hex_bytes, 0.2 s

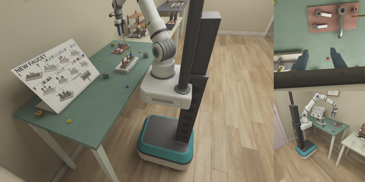R -173 402 1314, 0 100 1, 39 -1 92, 54. Base. Camera 1457, -5 64 76, 100 8 0

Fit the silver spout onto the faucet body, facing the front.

9989A68C880080080081C800800800
